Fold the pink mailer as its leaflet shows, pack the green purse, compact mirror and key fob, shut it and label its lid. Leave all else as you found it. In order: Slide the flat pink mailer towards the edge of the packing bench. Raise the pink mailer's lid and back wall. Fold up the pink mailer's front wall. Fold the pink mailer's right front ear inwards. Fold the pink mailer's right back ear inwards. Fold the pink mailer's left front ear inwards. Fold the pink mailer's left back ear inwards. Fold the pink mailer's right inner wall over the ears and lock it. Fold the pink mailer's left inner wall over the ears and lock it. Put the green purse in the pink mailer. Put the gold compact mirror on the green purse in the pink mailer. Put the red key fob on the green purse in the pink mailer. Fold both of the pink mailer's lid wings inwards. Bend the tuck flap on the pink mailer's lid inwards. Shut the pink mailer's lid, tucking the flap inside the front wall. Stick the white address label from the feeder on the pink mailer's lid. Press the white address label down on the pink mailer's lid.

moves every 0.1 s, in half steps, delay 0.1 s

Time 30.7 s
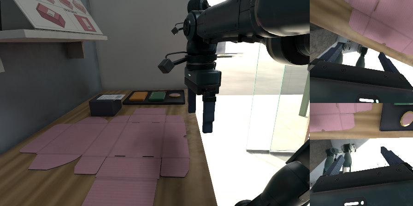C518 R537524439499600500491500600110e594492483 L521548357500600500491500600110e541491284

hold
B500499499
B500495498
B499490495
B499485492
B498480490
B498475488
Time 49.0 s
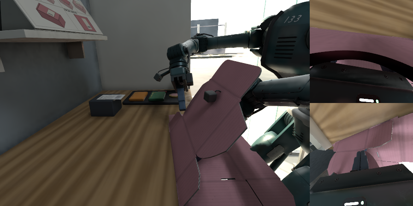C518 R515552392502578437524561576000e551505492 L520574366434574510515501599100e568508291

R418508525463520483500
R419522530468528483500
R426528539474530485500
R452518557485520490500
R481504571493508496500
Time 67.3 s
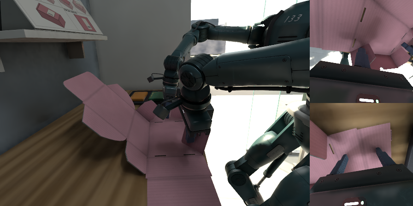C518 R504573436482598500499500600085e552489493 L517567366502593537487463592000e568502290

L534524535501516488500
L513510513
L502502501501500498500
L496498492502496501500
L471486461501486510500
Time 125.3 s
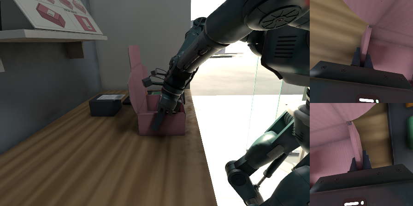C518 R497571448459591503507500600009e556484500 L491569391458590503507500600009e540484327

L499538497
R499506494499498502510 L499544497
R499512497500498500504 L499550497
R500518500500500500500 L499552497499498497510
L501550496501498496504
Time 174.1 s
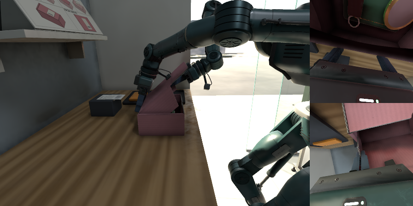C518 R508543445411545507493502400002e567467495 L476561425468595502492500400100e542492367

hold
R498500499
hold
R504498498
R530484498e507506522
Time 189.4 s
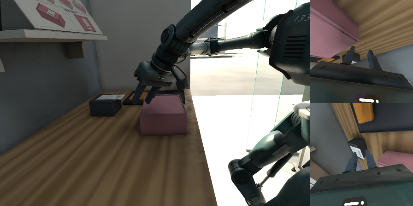C518 R481542466421562500561578484026e577509522 L482544388453584528422476442040e555467322

R455510455509504501500 L524496461466548472500e489536491
R453508452511504502500 L525496456465552469500
R453508452511504502500 L525494456464554468500
R456512451511504502500 L526494455464554468500
R459514453511504502500 L523492455466550472500
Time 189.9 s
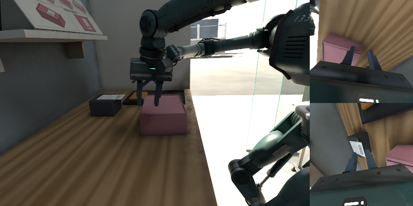C518 R468545453421560510559580489026e563510503 L489542376491599510401492493040e551474323

R473510468 L514496468476532482500
hold
R500500500 L501500498497502498500
hold
R500500500502500501500
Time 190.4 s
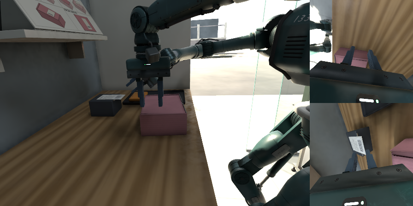C518 R465546449420559512559581491026e560510497 L491542372500600500400500507040e550474326

hold
hold
R486516503500498500500
R472530505500496500500
R467540507500496500500
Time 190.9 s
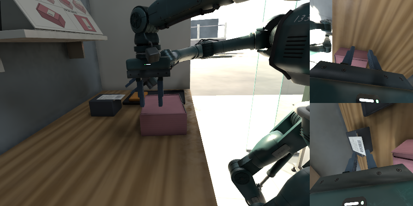C518 R463548449420559512558581492026e560511496 L491542372500600500400500507040e550474327

R468536505500496500500
R472524505
R479512503
R481506504
R482504502
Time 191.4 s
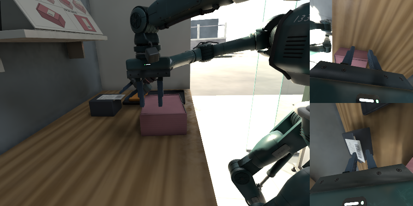C518 R455554450420559510559581493026e559514491 L491542372500600500400500507040e550474327

R489504502
hold
R500500500
R500498500499500502474
hold
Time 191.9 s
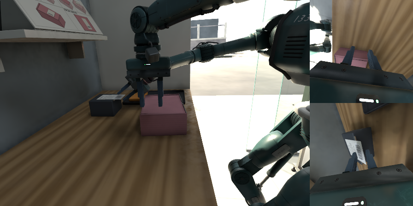C518 R453555451420559510558581493026e558514489 L491542372500600500400500507040e550474327

hold
hold
R494500501500500500500
hold
R497518501 L497504501
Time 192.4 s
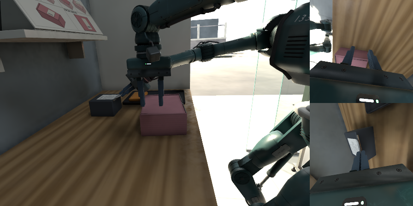C518 R454553450419557510557582493002e559514489 L491541372500600500400500507040e550474327

hold
hold
hold
R508486498
R521454497
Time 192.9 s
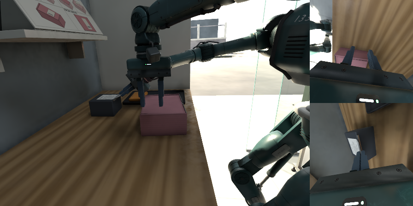C518 R454552450418557510556582493001e559514490 L491542372500600500400500507040e550474327

R539432495
R551426493
R556436489
R560450482
R566462474501498503500
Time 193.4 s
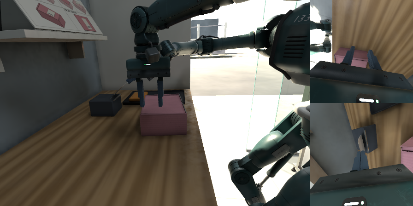C518 R465536448419558510558581493000e560506498 L491542372500600500400500507040e550474327

R571476466500498507500
R571488459501498510500
R570496453501498510500
R568500452502496511500
R568500452502496511500
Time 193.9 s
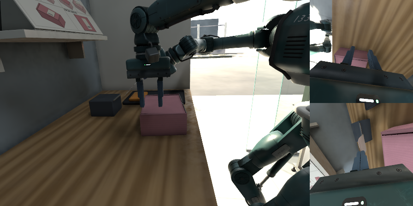C518 R484532439415552508552585494000e562505502 L491542372500600500400500507040e550474327

R568500452501498513500
R570500450501498513500e491500482
R571500451501496510500e488482475
R563498456501496510500e486468471
R539500474e490476476
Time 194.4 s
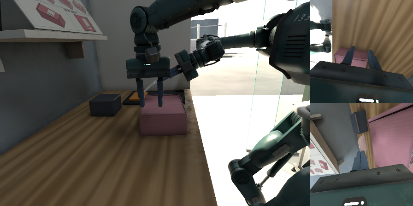C518 R502532426410543506543590497000e561505499 L491542372500600500400500507040e550474327

R514502490501500503500e495488487
hold
hold
R501514498501496498500e501492503
R503530499501492498500e502486508 L499500504
